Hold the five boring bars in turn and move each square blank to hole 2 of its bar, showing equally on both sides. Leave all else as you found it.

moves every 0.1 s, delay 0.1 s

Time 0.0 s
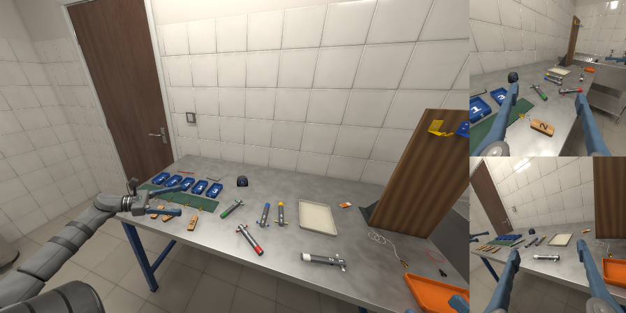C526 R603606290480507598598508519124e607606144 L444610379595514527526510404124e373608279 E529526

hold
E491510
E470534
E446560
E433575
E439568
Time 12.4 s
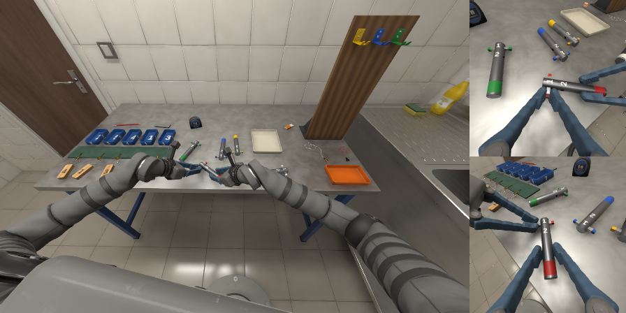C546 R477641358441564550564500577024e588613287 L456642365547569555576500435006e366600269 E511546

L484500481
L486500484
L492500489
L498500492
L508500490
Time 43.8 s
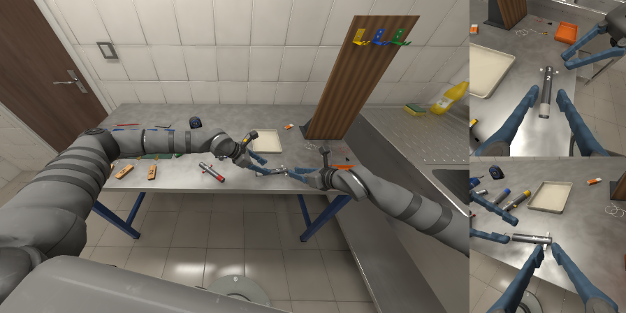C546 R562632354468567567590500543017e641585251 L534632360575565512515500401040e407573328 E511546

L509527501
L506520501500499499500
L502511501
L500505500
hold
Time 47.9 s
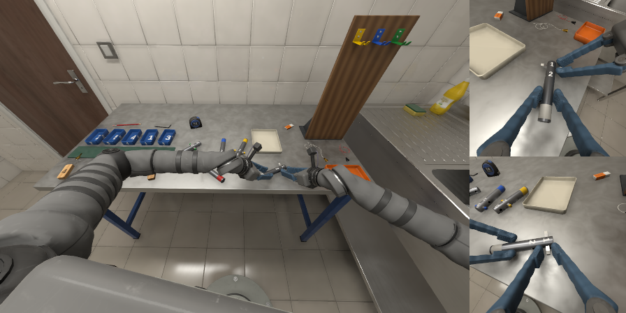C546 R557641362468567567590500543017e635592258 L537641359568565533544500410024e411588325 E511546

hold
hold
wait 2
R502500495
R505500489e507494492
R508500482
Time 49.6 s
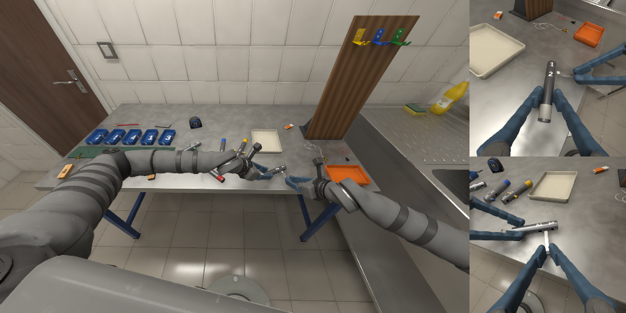C546 R557641349468567567590500543006e639592250 L537641359568565533544500410024e411588325 E511546

hold
hold
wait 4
R500500501
hold
R498500503
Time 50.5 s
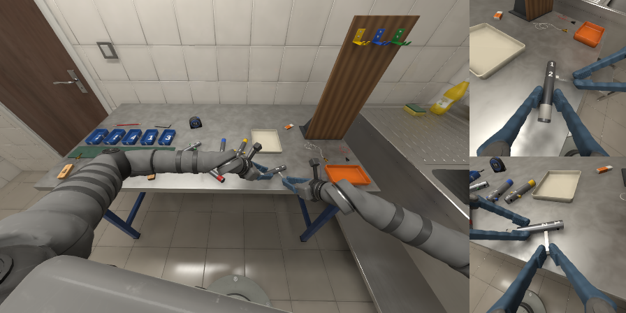C546 R555641349468567567590500543006e638592250 L537641359568565533544500410024e411588325 E511546

R498500505
R498500504
hold
hold
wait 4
R496500508
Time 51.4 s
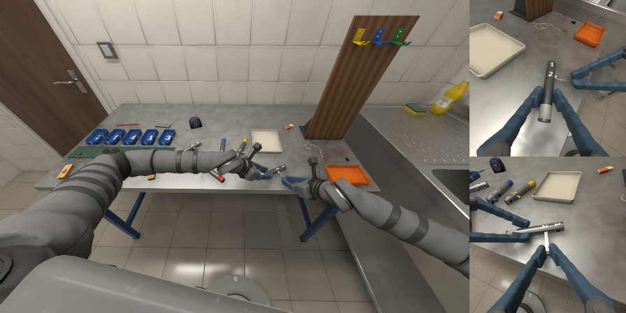C546 R554641350468567567590500543006e638593251 L537641359568565533544500410024e411588325 E511546

R493500516
R490500522
R490500522
R492500517
R495500510
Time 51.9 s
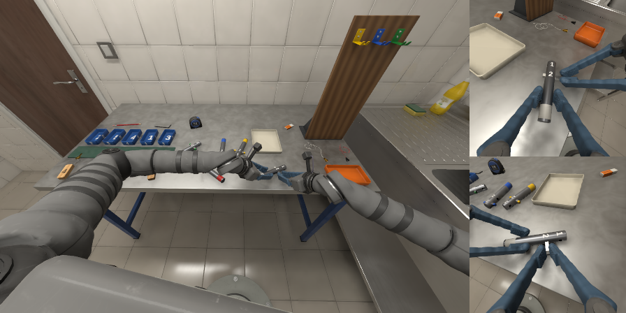C546 R551641358468567567590500543006e634595258 L537641359568565533544500410024e411588325 E511546

R498500504
R499500501500500500511 L500500500500500500516
hold
hold
hold
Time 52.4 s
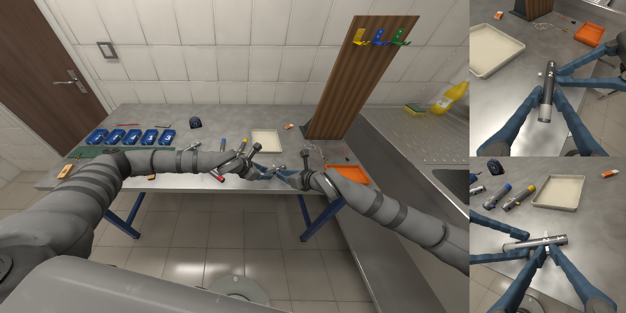C546 R550641359468567567590500543007e633595259 L537641359568565533544500410040e411588325 E511546

hold
hold
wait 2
R500485498e504490502 L495488498500501500500e494489502
R497472497499502501500e505486506 L488477498500502500500e486480502
R483466508499505502500e493491522 L476471502500505500500e474471500
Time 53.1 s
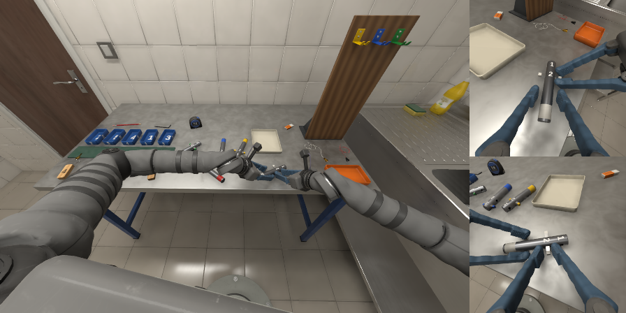C546 R550639359468567567591500543017e634593260 L536639359569565533543500410040e409585325 E511546

R467472521498507504506e478496541 L465474507500507500494e465467495
R456480532497508504500e472478559 L458480512500509499500
R455486535497509504509e470458566 L457485514500509499491
R455490537498509504500e466450566 L456490517499510500500
R454493539498510504503e458460559 L454492519499510500496
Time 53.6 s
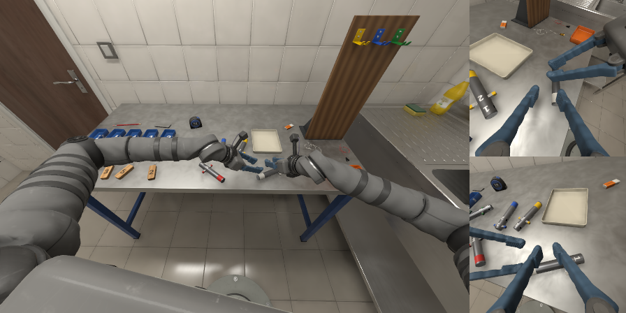C546 R535629369472567568594507532026e623582283 L521629362572564526533500406031e394572322 E511546

R452495541498510505500e450474552 L452494521499510500500
R451496542498510505503e445486545 L451496520500510499497
R451497542499510505500e442494538 L452497521500511499500
R451498542499510505503e439500533 L452498521500511499497
R450500543499510505500e436504528 L452499521500511499500
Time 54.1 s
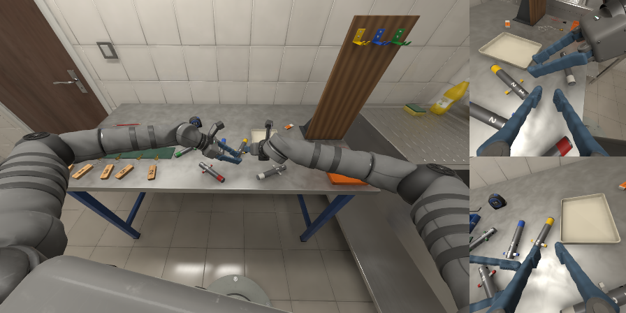C546 R514627388477567571597515517035e599575303 L499628372575565514519500402023e383568315 E511546

R450502543500510506500e434498525 L452501521500511499497
R451504543500510506500e431488523 L453503522500511499500
R453505544501510506505e427482519 L453505523500511500500
R458508542501509505500e428484513 L460508522500510500500
R465510539501508504500e432492506 L469513519500508500500
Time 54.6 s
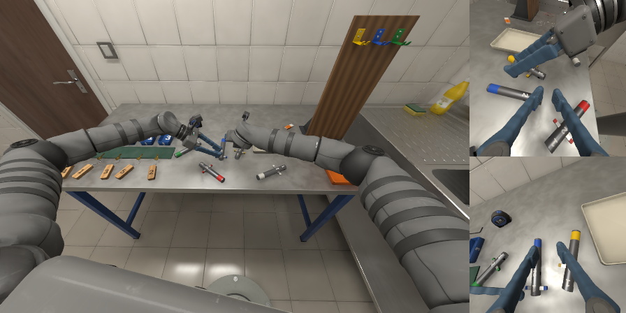C546 R493628407483566573597523502040e568570313 L478629381577564502502500400020e382570314 E511546

R477508527501506503500 L482512513501506500500
R489505515 L491508508
R497503504
hold
hold
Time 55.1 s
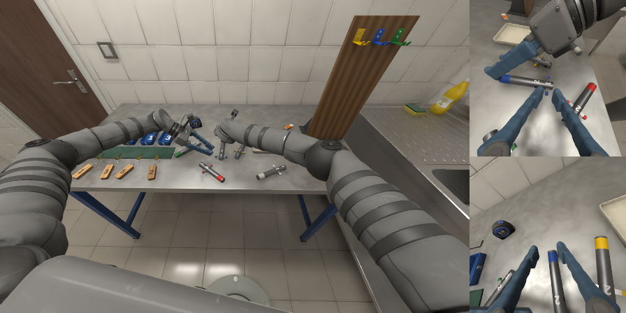C546 R485631416486565575596526496040e555570313 L472632386577564497496500400020e385572316 E511546

hold
hold
R500500500
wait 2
R500513504500500500494 L507513499
R500525507500500500492 L514525498
R499529507 L517528498499500500500
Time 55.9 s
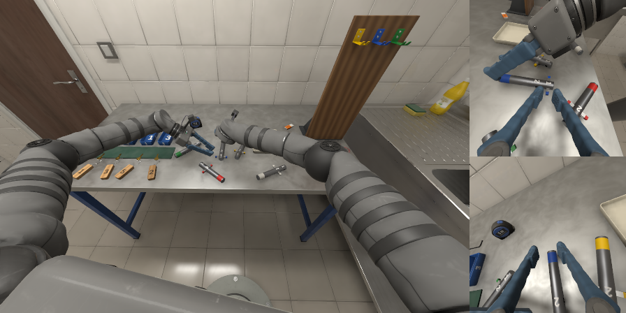C546 R485634417486565574596526496035e553573312 L474636386577564497496500400020e386573316 E511546

R499521504 L513521499
R498511501 L507511500
hold
hold
hold
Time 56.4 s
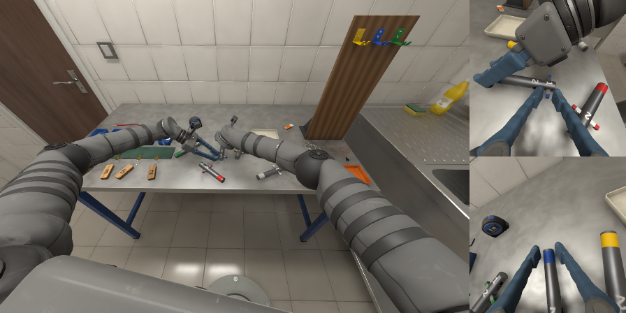C546 R484640418486565575596526496032e550576311 L477641385577564496496500400020e389576317 E511546

R500500500500500500480 L500500500500500500480
hold
hold
hold
hold
hold
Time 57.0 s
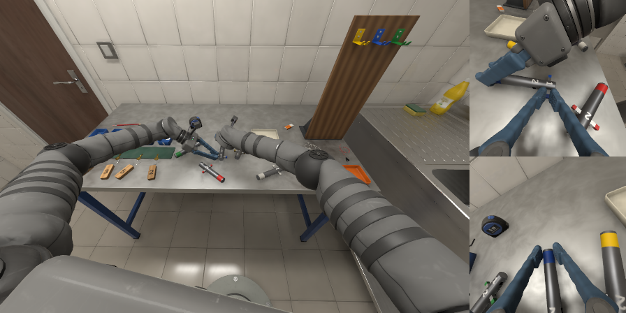C546 R484640418486565575596526496023e550576311 L477642385577564496496499400006e389576317 E511546

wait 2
L494500500
L488500500
L479500501
L475500501
L475500501
L478499501
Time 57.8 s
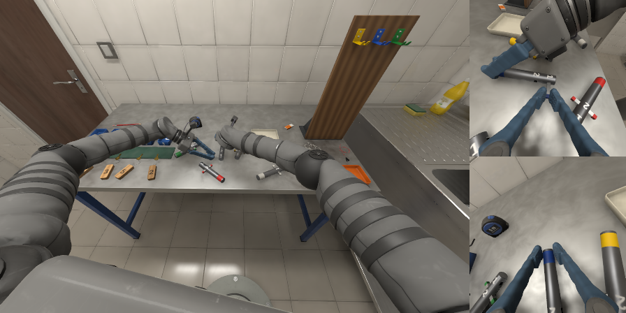C546 R484640418486565575596526496023e550576311 L470642386577564496496500400006e386576315 E511546

L487499502
L493500504
L498500512
L501500520
L503499521
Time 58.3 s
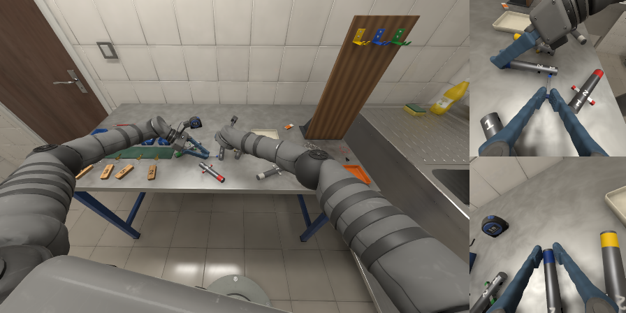C546 R484640418486565575596526496023e550576311 L465641388577564496496499400006e388576317 E511546

L503500517
L502500510
hold
hold
hold
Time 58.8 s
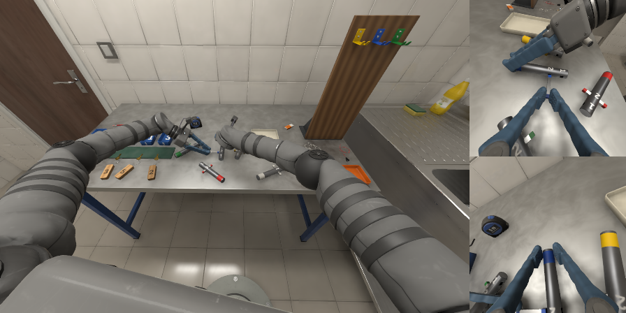C546 R484640418486565575596526496023e550576311 L466641394577564496496499400006e392576320 E511546

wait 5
L501501499
L503501499
L505500499
L505500500
hold
